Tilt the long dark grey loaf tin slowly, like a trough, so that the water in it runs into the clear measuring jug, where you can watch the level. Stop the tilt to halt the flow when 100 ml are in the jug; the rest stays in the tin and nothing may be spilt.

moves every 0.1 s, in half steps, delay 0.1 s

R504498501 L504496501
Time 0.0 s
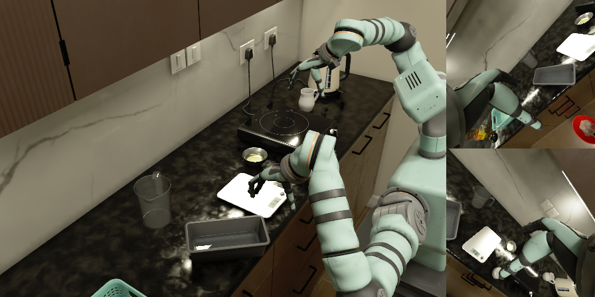C534 R557643531500600500419500558081t513490603i518589604m503590605e631617566 L526667441500600500581500442081t513510603i518411604m503410605e560672375

R506490500 L506490500
R507476498e511474488 L507478498e505480497
R508460497501500501500e517454483 L507462498501500501500e509462492
R508448497e517446481 L507448498e511448494
R506448500e512452481 L507446498e505446497
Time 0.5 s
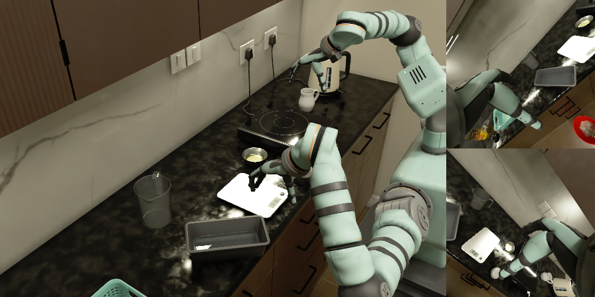C534 R557636530500600501418499558081t513490603i518589604m503590605e633612563 L526661441500600501581501442081t513510603i518411604m503410605e561668375

R503452503e509456487 L503450500e504450498
R499458504e506458490 L500456503e504454498
R499462504e505458491 L499462504e505456497
R500460503e506456490 L500458503e505456497
R501464501e505458491 L501460501e504458496
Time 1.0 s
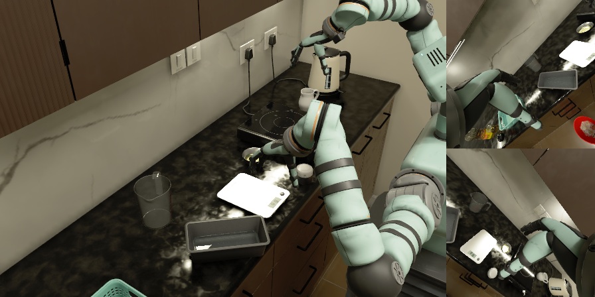C534 R557624531500600501419500558081t513490603i518589604m503590605e636599560 L526648441500600501581500442081t513510603i518411604m503410605e563654374

R501474501e503464497 L504474501e505466494
R503490503e500482500 L503490503500500500500e503486497
Re500496500
R500500503499500499500
hold
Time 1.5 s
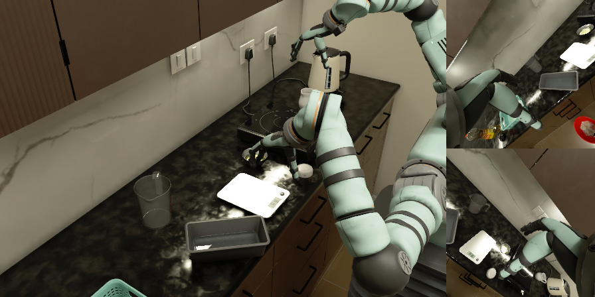C534 R557620531500600500418500558081t513490603i518589604m503590605e637591559 L526644441500600501581500442081t513510603i518411604m503410605e564647373

hold
L506494500499500501500
L505498497
L501504496496504502500
L497512495492508500500
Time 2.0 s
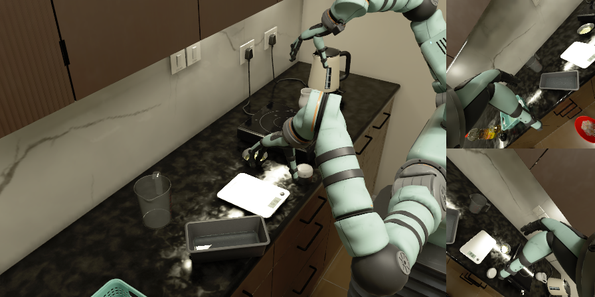C534 R557620531500600500418500558081t513490603i518589604m503590605e637591559 L525645441500600500581500442081t513510603i518411604m503410605e564647373

L493522493489512501500e493516502
L490530491486516501500e492524500
L487538488480520501500e490524502
L487546488477524501500e489526503
L487552491475532501500e485532505
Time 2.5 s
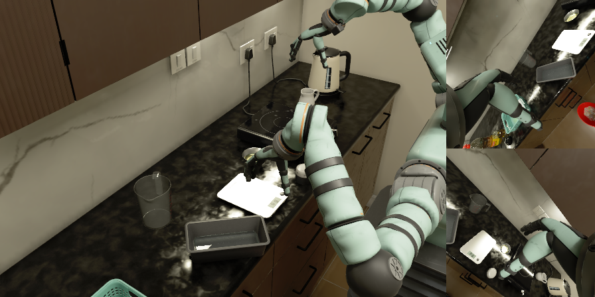C534 R556620531501600500418500558081t513490603i518589604m503590605e637592559 L522654437498599485571491430081t513510603i518411604m503410605e562651374

L487560494473538500500e483538507
L487568499470544500500e482540508
R504498501e499500499 L486572506467552500500e475544516
L488574516467560500500e472546523
L492578527467568498500e468546527
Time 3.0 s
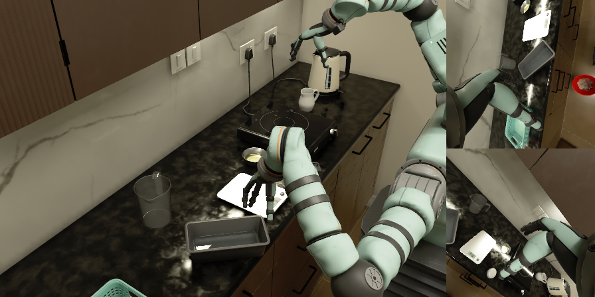C534 R557620531500600500418500558081t513490603i518589604m503590605e637591559 L517673436486591461537468413081t513510603i518411604m503410605e557661376

L495578536466576499500e464544537
L498576547465584501500e460544545
L503574559465592501500e458540551
L510570570463600499500e455536559
L516562578462606501500e454530566
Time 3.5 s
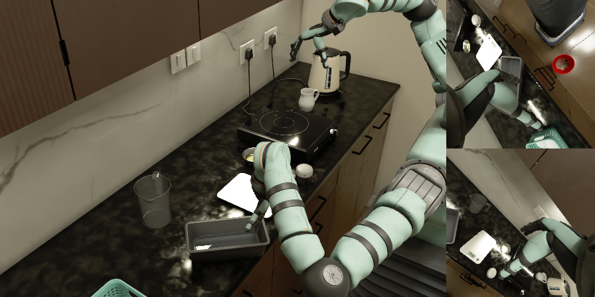C534 R557620531500600500418500558081t513490603i518589604m503590605e637591559 L514695449451576457468439428081t513510603i518411604m503410605e546673387

L523554585462612504500e456522573
L529550588459614504500e456512579
L535542587456616504500e459502582
L539536583455618505500e464494583
L541532577451620507500e468486584
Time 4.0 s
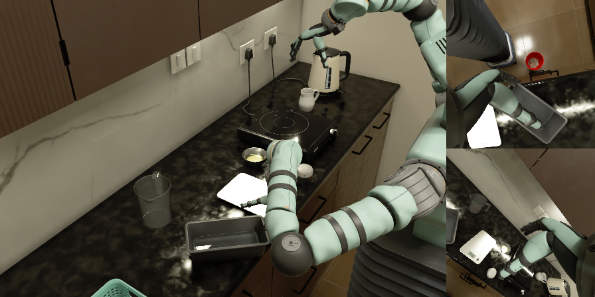C534 R557620531500600500418500558081t513490603i518589604m503590605e637591558 L519709474423564502437424518081t513510603i518411604m503410605e533676408

L544528568445616510500e472478585
L544522556441612512500e478468585
L539518543438606512500e485462580
L533516529436598512500e490456574
L525512517433590515500e496452571
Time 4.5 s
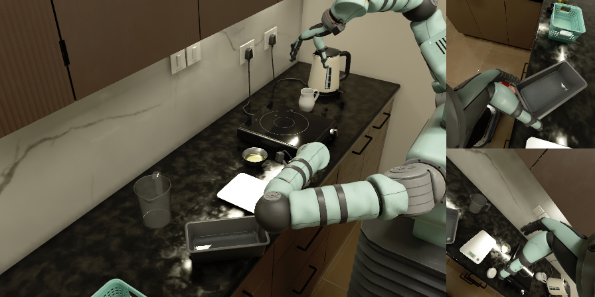C534 R557620531501600500418500558081t513490603i518589604m503590605e637591558 L530717492442571540510457590081t513510603i518411604m503410605e526669432

L517508505432584517500e501448565
L508504497430574518500e502450555
L498498490432564519500e507450552
L492492485435554519500e508454542
L489488482440546519500e511456536
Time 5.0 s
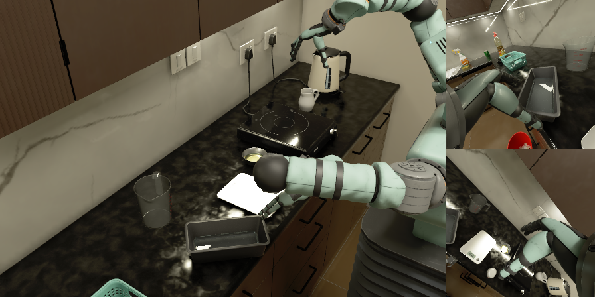C534 R557620531500600500418500558081t513490603i518589604m503590605e637591558 L532719491454585524573521565081t513510603i518411604m503410605e526654449

L485484481446538519500e512454532
L485482481450530517500e511464526
L486482482457524515500e511470523
L486482485464518513500e509474516
L489484488474512511500e508482512
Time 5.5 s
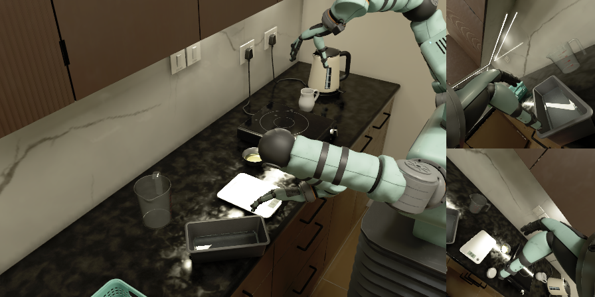C534 R557620531500600500418500558081t513490603i518589604m503590605e637591558 L527715485444583499581555521081t513510603i518411604m503410605e529643458

L494488492483508507500e506486508
L497492495492504503500
L501496499496500502500
L503498500
hold
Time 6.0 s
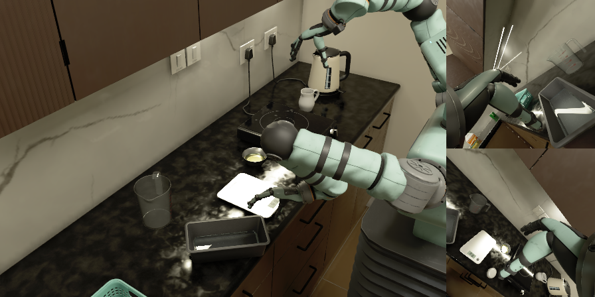C534 R557620531500600500418500558081t513490603i518589604m503590605e637591558 L525714484440580492579560510081t513510603i518411604m503410605e531639461

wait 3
L506494500
hold
hold
L503496500
hold
hold
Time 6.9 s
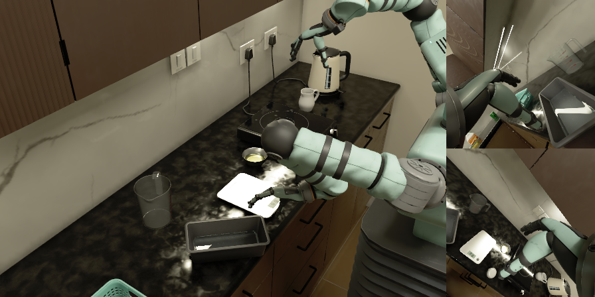C534 R557620531500600500418500558081t513490603i518589604m503590605e637591558 L525713484440580492579560510081t513510603i518411604m503410605e531638461

L504498501501500501500
L506500505507500501500
L509502514517500499500
L514506520528500496500e492522491
L520510529539500495500e492532491
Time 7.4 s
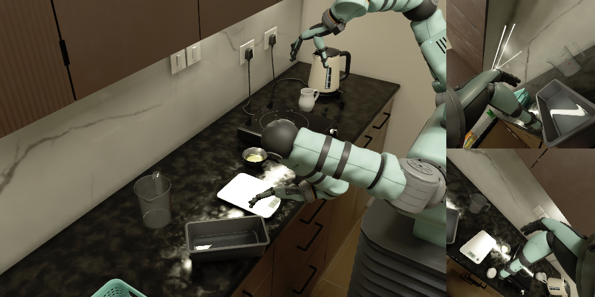C534 R557620531500600500418500558081t513490603i518589604m503590605e637591558 L526714486441581500580559516081t513510603i518411604m503410605e531639462

L523512537552498493500e493538496
L528512544565496491500e493540499
L534510549574492489500e490550496
L538506553584488484500e490556494
L538504553595484478500e492562491
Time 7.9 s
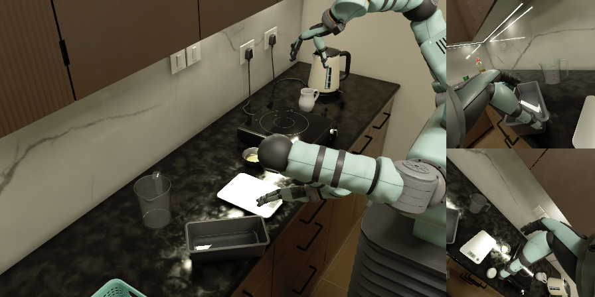C534 R557620531500600500418500558081t513490603i518589604m503590605e637591558 L533717499446572543582532548081t513510603i518411604m503410605e529649462

L541500550602478473500e494568489
L539494546610472467500e498572487
L536488540617466462500e499576483
L533486532624458458500e503582481
L525484523625452453500e509582478
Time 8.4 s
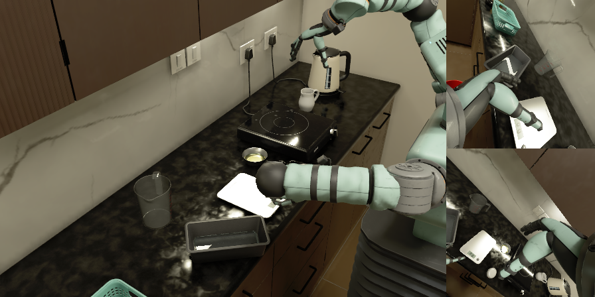C534 R557620531500600500418500558081t513490603i518589604m503590605e637591558 L543715514441519579561447559081t513510603i518411604m503410605e528667459

L521484513627448450500
L514488505630442447500
L505492497630438444500e521576470
L500496492630436444500e522570469
L496500486630434447500e526568467
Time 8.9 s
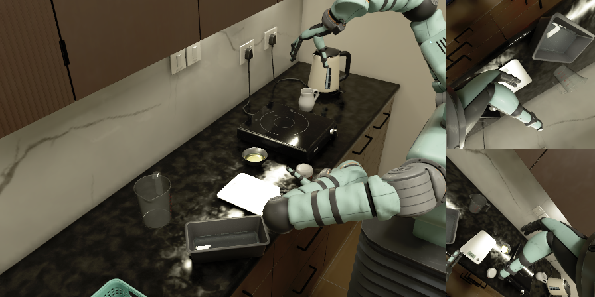C534 R557620531500600500418500558081t513490603i518589604m503590605e637591558 L544711514405484528507405470081t513510603i518411604m503410605e533689453

L492502482626432449500e531566466
L488504481622430453500e533560466
L482506478618430461500e536556463
L477506474614432468500e537552461
L474506472609434474500e537546461
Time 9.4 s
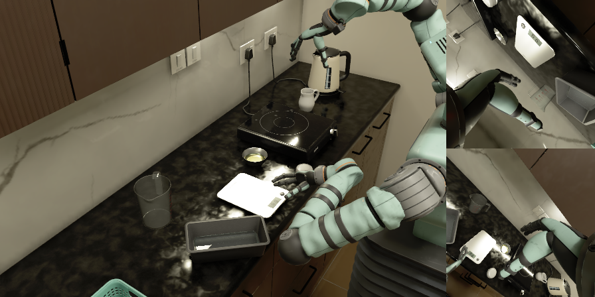C534 R557620531500600500418500558081t513490603i518589604m503590605e637591558 L540715507412534468529486405081t513510603i518411604m503410605e542708443

L471504469601436480500e538542464
L471502466593440486500e536536465
L472502465583446494500e535532467
L474500463574450499500e532526470
L475498462564454501500e530522473
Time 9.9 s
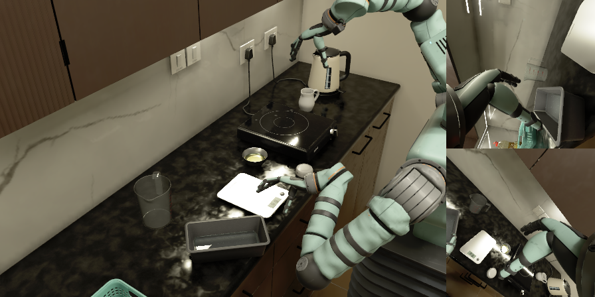C534 R557620531500600500418500558081t513490603i518589604m503590605e637591558 L532718498438575476575548455081t513510603i518411604m503410605e553720433

L478498464554462503500e527518476
L483498471543468506500e523514480
L487498475533474508500e518510486
L492496482523482504500e512506489
L497498489513490504500e507504495
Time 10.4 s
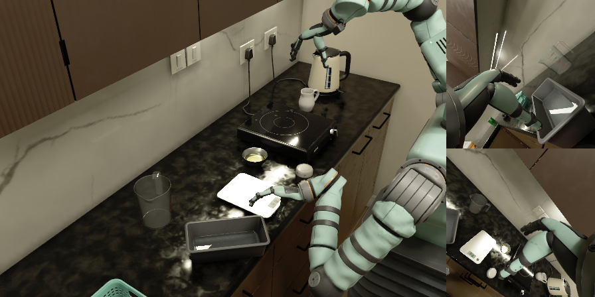C534 R557620531500600500418500558081t513490603i518589604m503590605e637591558 L526718490441580491580560505081t513510603i518411604m503410605e560725427

L501496496506496503500e501502499
hold
hold
L504508501t500499500i500501500m500502500
L507522501t500493501i500507501m500507500
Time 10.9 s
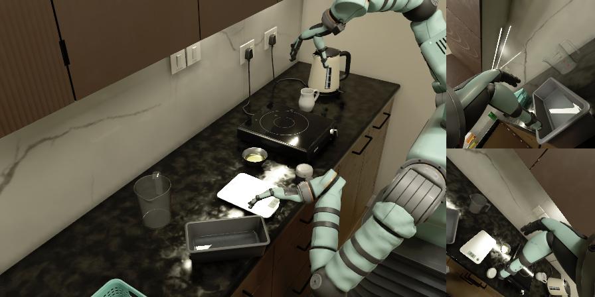C534 R557620531500600500418500558081t513490603i518589604m503590605e637591558 L526718489440580493579560510081t513510603i518411604m503410605e561725426

L511538499t500489501i500512501m500512500e519510488
L511552499t500485501i500514501m500512500e530514484
L510558501t500487500i500512500m500512500e522508485
L510560501500500500500t500488500i500511500m500512500e509502487
L507562501t500496500i500501500m500502500e505500488
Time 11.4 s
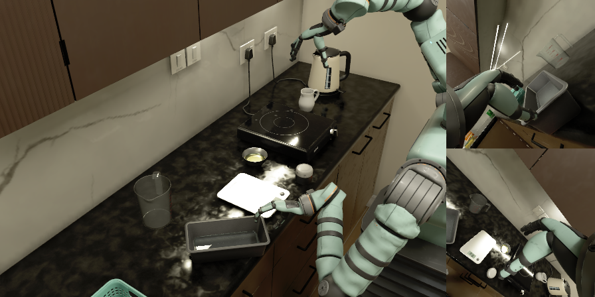C534 R557620531500600500418500558081t513490603i518589604m503590605e637591558 L528732489440580493579560510055t513494605i518428606m504426605e566727422

L503560500t501483498i500510499m500506499e502500491
L500552500t500496500i500504500m500504500e500498494
L499542499t500491499i500507499e497498497
L496526499t501480495i500514497m500510498
L496512499t499503500i500499500m500501500
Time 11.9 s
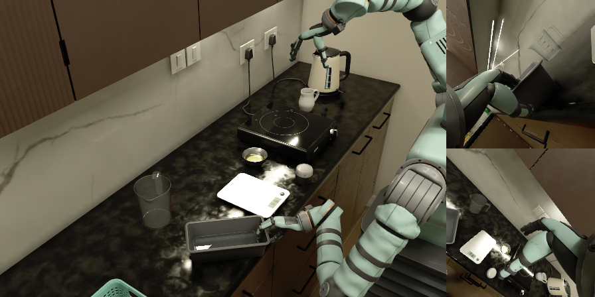C534 R557620531500600500418500558081t513490603i518589604m503590605e637591558 L528747489440580492579560510035t513483604i518436605m504433605e567727420

L500504500
Lt499514502
hold
hold
L500498500t500496500i500503500m500503500
L497500500t500494500i500505500m500505500
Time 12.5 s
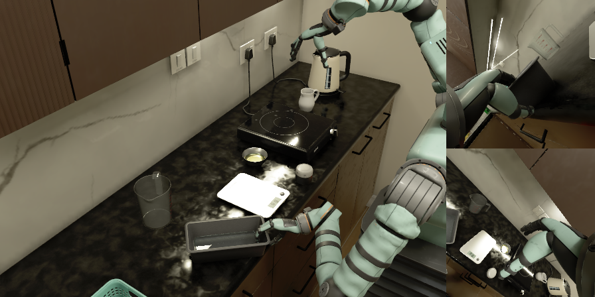C534 R557620531500600500418500558081t513490603i518589604m503590605e637591558 L527749489440580493579560510040t512487604i518435605m504434605e566727420

L497500500t500495500
L499498499t500496500i500505500m500505500
Lt500497500i500505500m500505500
Lt500497500m500505500
Lt500497500i500505500m500505500
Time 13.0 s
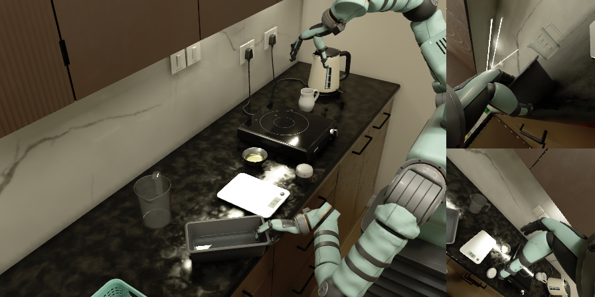C534 R557620531500600500418500558081t513490603i518589604m503590605e637591558 L526749489440580493579560510027t513481604i518441605m504441605e566727420

Lt500497500i500505500m500505500
Lt500496500i500505500m500505500
Lt500496500i500505500m500505500
Lt500496500i500499500m500505500
Lt500496500m500505500
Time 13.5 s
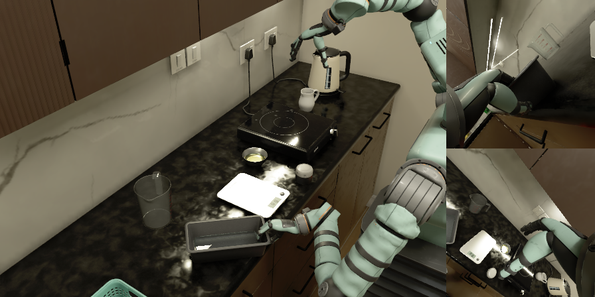C534 R557620531500600500418500558081t513490603i518589604m503590605e637591558 L526749489440580493579560510016t513476604i518448605m504448605e566727420

Lt500496500m500505500
Lt500496500m500505500
Lt500496500m500505500
Lt500496500m500505500
Lt500496500m500500499
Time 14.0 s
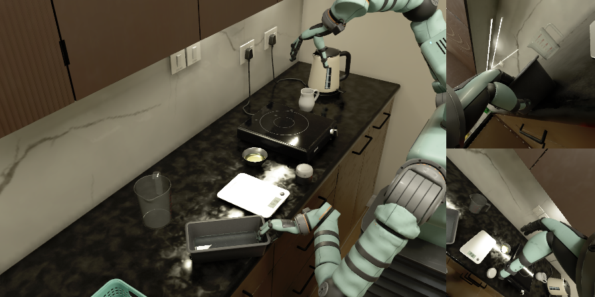C534 R557620531500600500418500558081t513490603i518589604m503590605e637591558 L526749489440580493579560510008t513471604i518446605m504455606e566727420

Lt500495498i500504499m500503498
Lt502481491i499514495m500508495
Lt504469483i499522491m501513493
Lt505467479i499520490m501515491
Lt505467480i500515493m502515491
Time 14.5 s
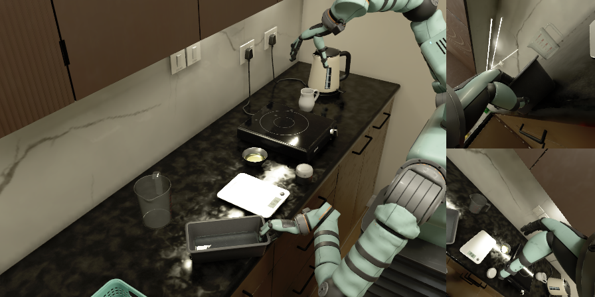C534 R557620531500600500418500558081t513490603i518589604m503590605e637591558 L526749489441580493579560510000t513467603i517454603m502456605e566727420

Li500513494
Lm501515491
hold
hold
L501494501499500501500
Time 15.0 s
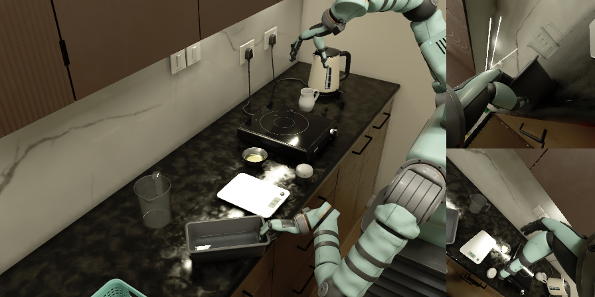C534 R557620531500600500418500558081t513490603i518589604m503590605e637591558 L526749489441581493580559510000t513466603i517454603m504456605e566727419

L501490501
L503484500500500500500
L503476500500500497500
L503470500500500497500
L503464500
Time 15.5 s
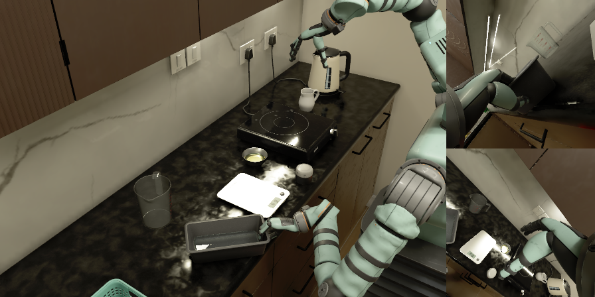C534 R556620531501600500418500558081t513490603i518589604m503590605e637591558 L526747489444583493582556510000t513466603i517454603m504456605e566727419

L504460501500502500500
L503460503500502500500e490494502
L501462501501502501500
L501462501501500501500t506467479i499512495m501516490
L503462500500500500500
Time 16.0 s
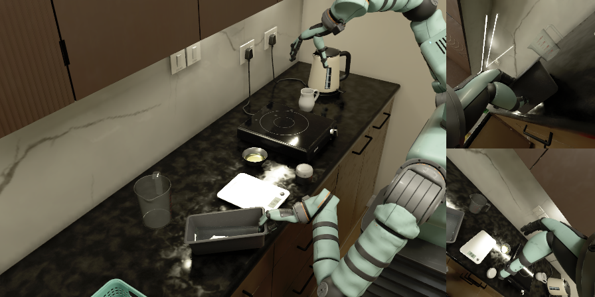C534 R556620531500600500418500558081t513490603i518589604m503590605e637591558 L526739489448585494585552509000t511466603i518455602m504456606e565726420

L503462500499500499500i499510495m501518488
L501462501499500499500
L501464501500500497500
L501466501500500500500
L501468501500500500500
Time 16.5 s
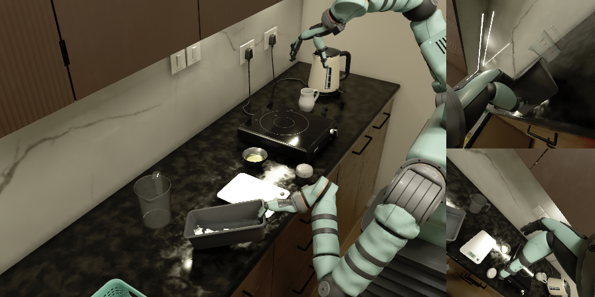C534 R556620531501600500418500558081t513490603i518589604m503590605e637591558 L525730489455589493589546509000t510467603i516455602m503456606e567728424

L503470500499500501500
L504474501499500501500e492498509
L503476500e491496508
L501480501500500503500e499500507
L503482503t509466479i501510497e503504508
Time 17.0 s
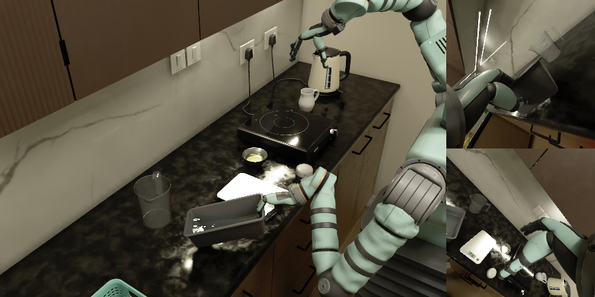C534 R556620531501600500418500558081t513490603i518589604m503590605e637591558 L525725489459591492591542508000t511467603i516455602m503456606e567729428

L504486501e504504504
L503488500500498506500e501502501
Le499500499
hold
L506492500
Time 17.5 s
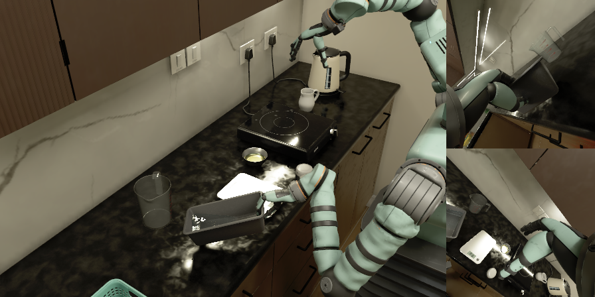C534 R556620531500600500418500558081t513490603i518589604m503590605e637591558 L525723489460591492591540508000t511467603i517455603m503456606e569730430

hold
hold
hold
hold
hold
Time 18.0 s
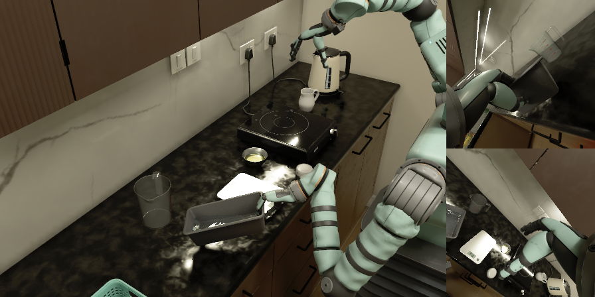C534 R556620531500600500418500558081t513490603i518589604m503590605e637591558 L525723489460591492591540509000t511467603i517455603m503456606e570730430

hold
hold
Lt509466478m502518487
hold
hold
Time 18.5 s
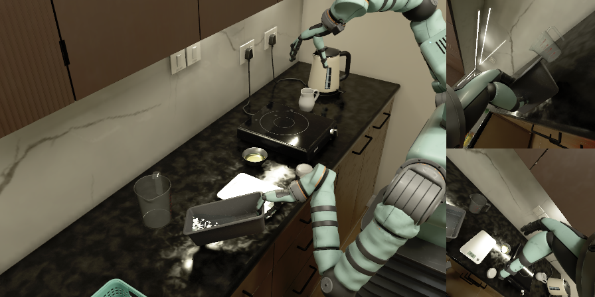C534 R556620531501600500418500558081t513490603i518589604m503590605e637591558 L525723489460591492591540509000t511467603i517455603m503456606e570730430

hold
hold
hold
hold
hold
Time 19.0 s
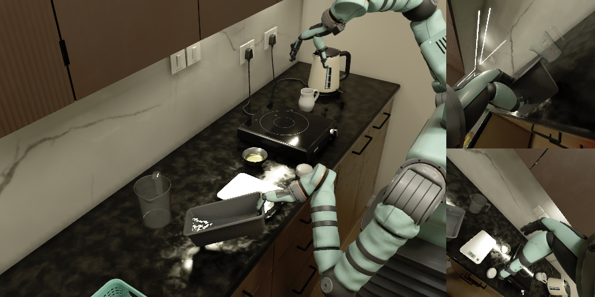C534 R556620531501600500418500558081t513490603i518589604m503590605e637591558 L525723489460591492591540509000t511467603i517455603m503456605e570730430

Lt510466478i499509497
hold
hold
hold
hold
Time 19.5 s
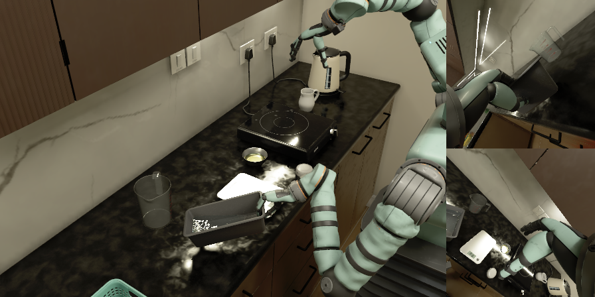C534 R556620531501600500418500558081t513490603i518589604m503590605e637591558 L525723489460591492591540509000t512467603i517454603m503456605e570730430

hold
hold
hold
hold
hold
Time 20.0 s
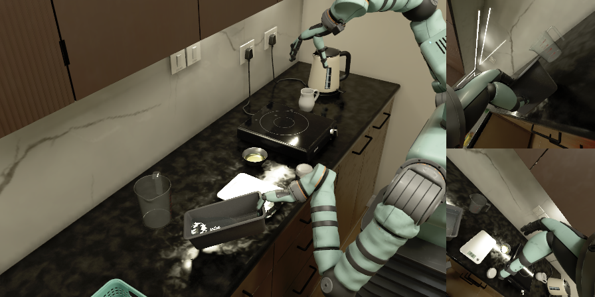C534 R556620531501600500418500558081t513490603i518589604m503590605e637591558 L525723489460591492591540509000t513467603i516454603m503457605e570730430

hold
hold
hold
hold
hold
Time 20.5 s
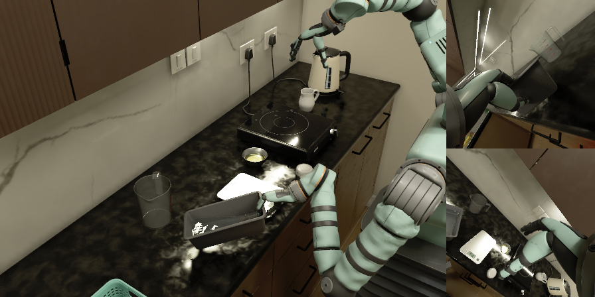C534 R556620531501600500418500558081t513490603i518589604m503590605e637591558 L525723489460591492591540509000t513467603i516454603m503457605e570730430

hold
hold
hold
hold
hold
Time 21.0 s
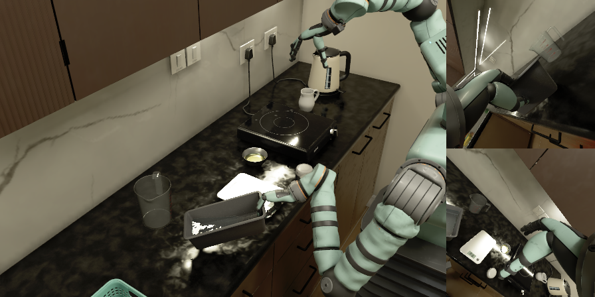C534 R556620531501600500418500558081t513490603i518589604m503590605e637591558 L525723489460591492591540509000t513467603i516454603m503457605e570730430

hold
hold
Lt507466478m502518487
hold
hold
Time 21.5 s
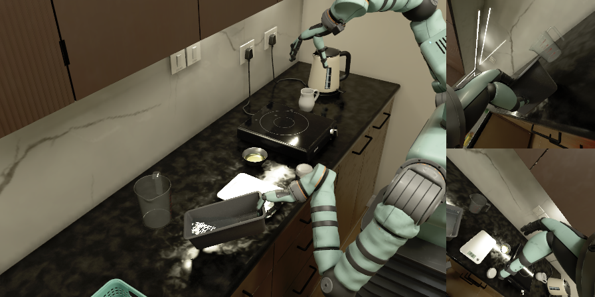C534 R556620531501600500418500558081t513490603i518589604m503590605e637591558 L525723489460591492591540509000t513467603i516454603m503457605e570730430

hold
hold
hold
hold
Li500509497m502519486
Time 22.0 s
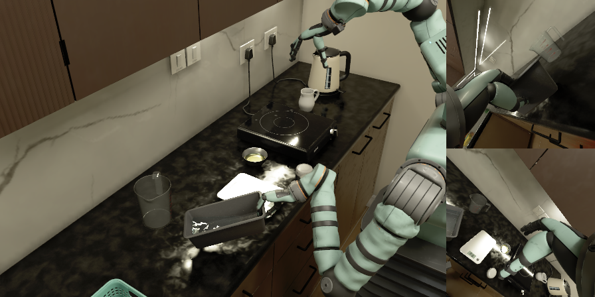C534 R556620531501600500418500558081t513490603i518589604m503590605e637591558 L525723489460591492591540509000t512467603i516454603m503457605e569730430

hold
hold
hold
hold
hold
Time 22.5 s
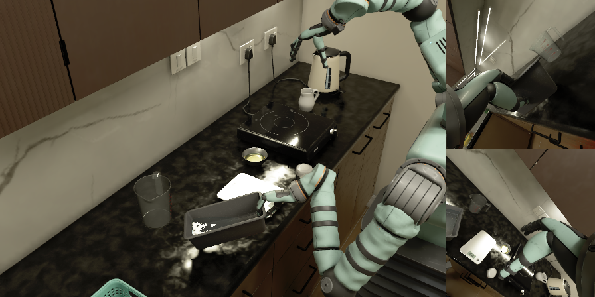C534 R556620531501600500418500558081t513490603i518589604m503590605e637591558 L525723489460591492591540509000t512467603i517454603m503457605e570730430

hold
hold
hold
hold
hold
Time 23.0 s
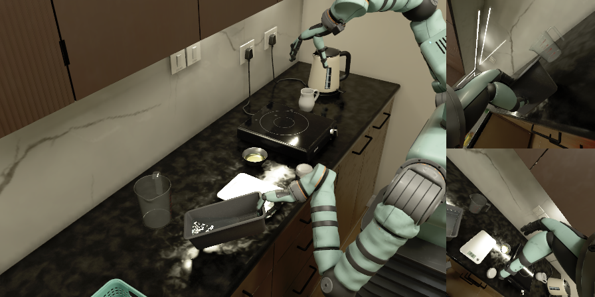C534 R556620531501600500418500558081t513490603i518589604m503590605e637591558 L525723489460591492591540509000t512467603i517454603m503457605e570730430

hold
hold
hold
hold
hold
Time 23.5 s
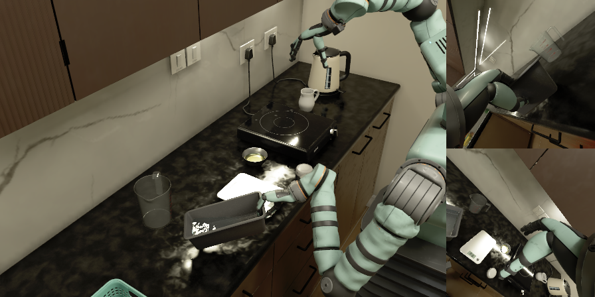C534 R556620531501600500418500558081t513490603i518589604m503590605e637591558 L525723489460591492591540509000t512467603i517454603m503457605e570730430

hold
hold
hold
hold
hold
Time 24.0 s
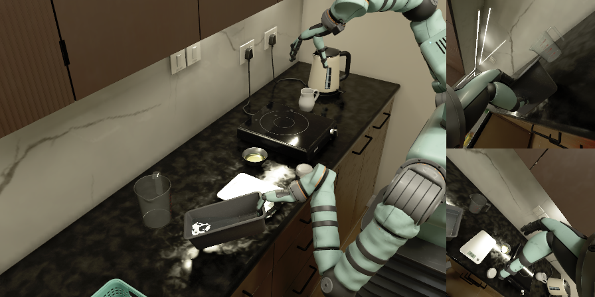C534 R556620531501600500418500558081t513490603i518589604m503590605e637591558 L525723489460591492591540509000t512467603i517454603m503457605e570730430

hold
hold
hold
hold
hold
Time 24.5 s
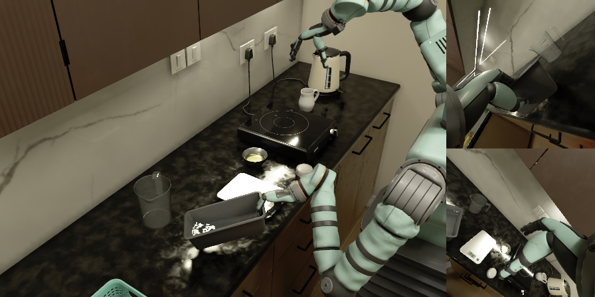C534 R556620531501600500418500558081t513490603i518589604m503590605e637591558 L525723489460591492591540509000t512467603i517454603m503457605e570730430

hold
hold
hold
hold
hold
